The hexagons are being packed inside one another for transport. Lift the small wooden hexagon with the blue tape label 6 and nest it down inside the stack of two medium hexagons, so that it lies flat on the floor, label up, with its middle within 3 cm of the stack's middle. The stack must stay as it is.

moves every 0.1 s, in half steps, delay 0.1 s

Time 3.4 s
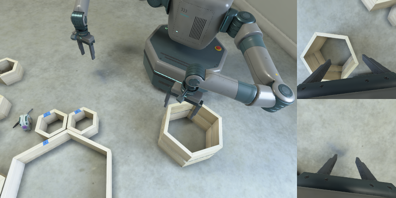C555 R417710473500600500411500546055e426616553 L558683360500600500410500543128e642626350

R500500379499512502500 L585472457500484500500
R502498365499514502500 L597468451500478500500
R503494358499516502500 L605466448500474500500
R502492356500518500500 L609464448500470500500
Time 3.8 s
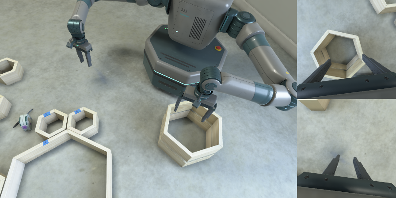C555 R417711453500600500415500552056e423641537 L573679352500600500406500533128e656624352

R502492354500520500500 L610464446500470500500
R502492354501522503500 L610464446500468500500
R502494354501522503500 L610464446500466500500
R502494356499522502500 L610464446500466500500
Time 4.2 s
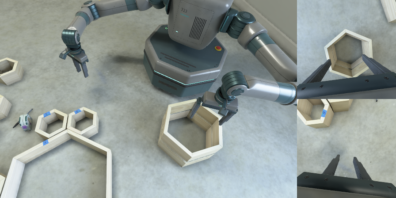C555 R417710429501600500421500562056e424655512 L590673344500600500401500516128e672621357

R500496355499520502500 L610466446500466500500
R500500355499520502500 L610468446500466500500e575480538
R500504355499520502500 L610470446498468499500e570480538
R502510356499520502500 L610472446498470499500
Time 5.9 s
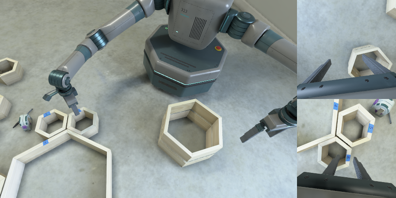C555 R417720374500600500439500579056e442658455 L634664322500600500403500477128e699617373

hold
hold
hold
R499498502 L499496502
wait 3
R499500502
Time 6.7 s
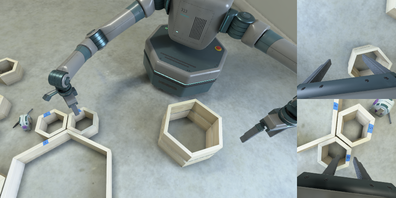C555 R417720374500600500439500579056e442658455 L633664322500600500403500477128e699617373

R500512511e495502511
R498528519
R499550522
R500564515
R499568508
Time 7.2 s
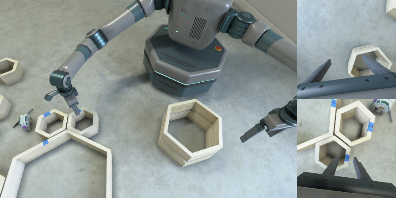C555 R417725377500600500439500579056e441661458 L633664322500600500403500477128e699617373

R500564504
R499554502
R502544501
R500528500498498499500
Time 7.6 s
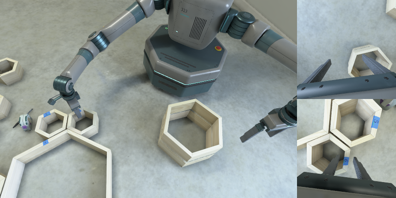C555 R416735377500600500439500579056e444664458 L633664322500600500403500477128e699617373

hold
hold
hold
hold
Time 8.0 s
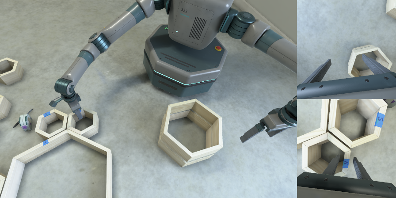C555 R416738377500600500438500579056e444665458 L633664322500600500403500477128e699617373

R500500500500500500460
R500500500500500500460
R502500501500500500460
R500500500500500500481
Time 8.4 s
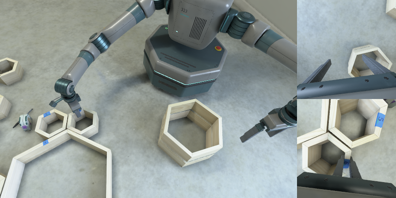C555 R417738377500600500438500579019e444665457 L633664322500600500403500477128e699617373

hold
R502496501
R503482503
R504460506
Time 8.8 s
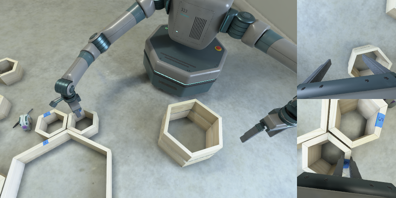C555 R417738378500600500438500579019e444665457 L633664322500600500403500477128e699617373

R506426507
R509396509
R516376509
R526368512
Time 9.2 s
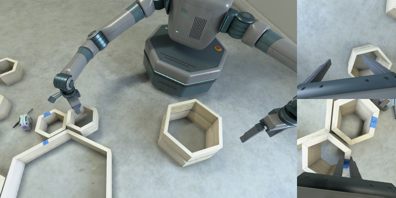C555 R418725379499600500438499578019e440662461 L633664322500600500403500477128e699617373

R552374506e478468510
R576386501e480464504
R604404494498498499500e480458500
R620422493e481448494
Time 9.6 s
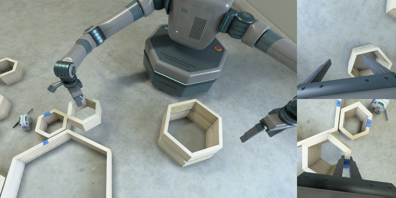C555 R428706379499600500438499578019e437656462 L633664322500600500403500477128e699617373

R629434490499496497500e483440490
R637446489500494496500e488432479
R639452488e496436470
R642458487499494497500e505442460
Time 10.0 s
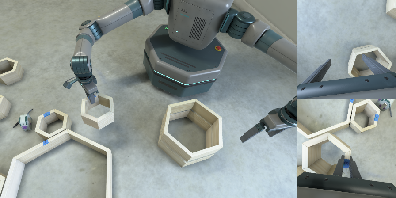C555 R449697377499600500436499577019e435646459 L633664322500600500403500477128e699617373

R643462485e517460453
R645466484499494497500e526464444
R645470484e532466438
R643472484499494497500e538472436
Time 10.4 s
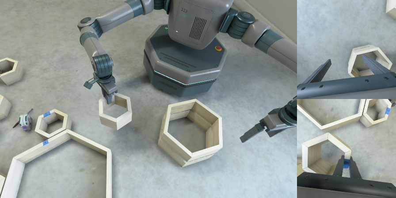C555 R471692375499600500434499575019e438639451 L633664322500600500403500477128e699617373

R643474485499494497500e544470432
R643476485499494497500e546464433
R643478485499494497500
R643480485499494497500
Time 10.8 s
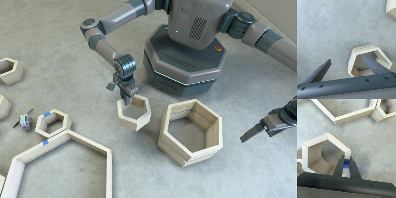C555 R494689373499600501432499573019e445634440 L633664322500600500403500477128e698617373

R643482485499494497500
R643484485499494497500e576492429
R643484484496494498500e578474430
R643486484496494498500e581464431
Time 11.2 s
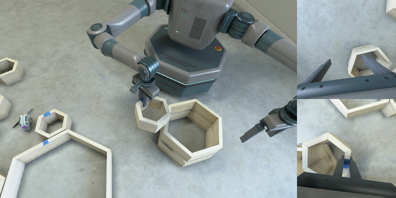C555 R517687370499600501429499571019e458632428 L633664322500600500403500477128e698617373

R643488484
R643492485499496497500
R643494485499496497500
R643496485499494497500
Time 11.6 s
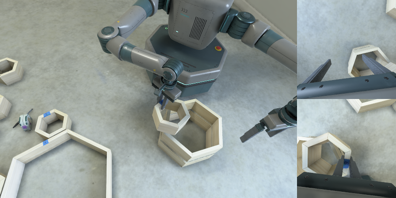C555 R540686367499600501428499569019e473628417 L633664322500600500403500477128e698617373

R642498487
R639500488
R623502490496496498500
R603500492
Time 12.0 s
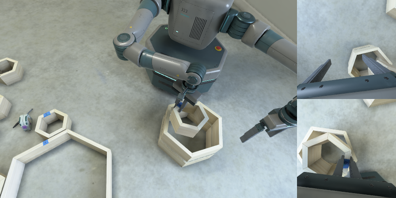C555 R562686365499600501426498567019e491629409 L633664322500600500403500477128e698617373

R571500495e558496482
R541498497
R518496499499500497500
hold
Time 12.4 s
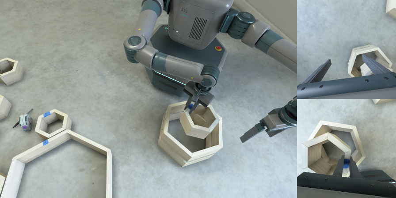C555 R572687365499600500425499567019e499628407 L633664322500600500403500477128e698617373

hold
R500496500
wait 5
R500518500
R500542500
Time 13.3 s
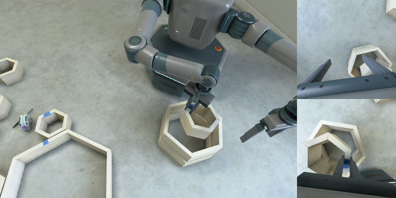C555 R572687364499600501425499567019e499628407 L633664322500600500403500477128e698617373

R500578500497502497500
R500600500
R500620500
R500630500e502574516
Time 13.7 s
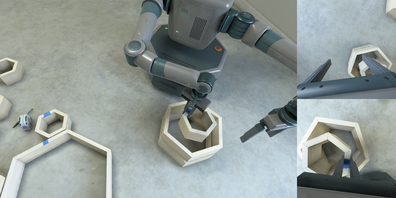C555 R572702364500600500426500567019e499638408 L633664322500600500403500477128e698617373

R500634500
R502632501
R502618501
R502600501
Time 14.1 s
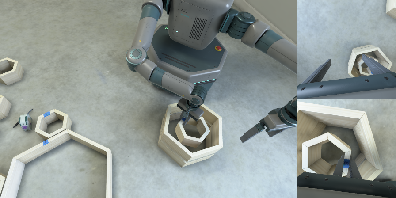C555 R572724364500600500426500567019e501650411 L633664322500600500403500477128e698617373

R500574500
R500556500
R500540500
R500528500
